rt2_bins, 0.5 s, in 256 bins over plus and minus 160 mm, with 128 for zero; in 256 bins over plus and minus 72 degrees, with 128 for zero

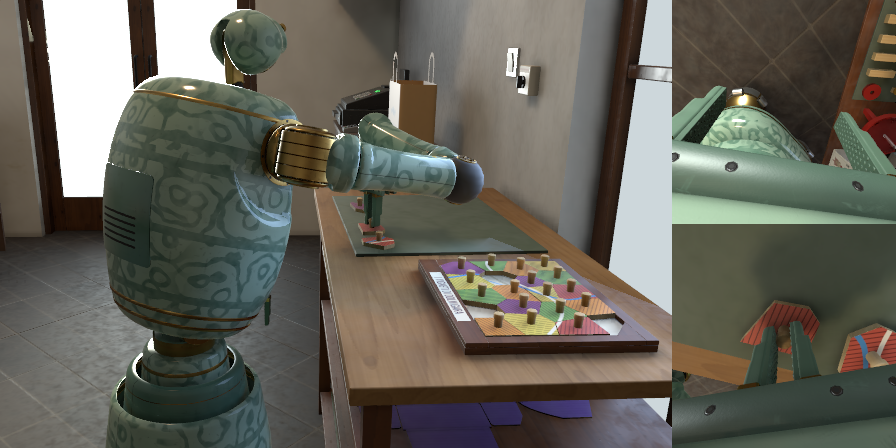R 459 -108 836, 0 0 -100, -14 -99 0, 14. L 348 255 491, -1 0 -100, 65 -76 0, 110. Base. Camera -627 -1061 1243, 68 68 -28, 71 -71 2

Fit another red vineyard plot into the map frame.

0 127 100 165 128 128 128 255 128 128 128 128 128 128 0 128 128 128
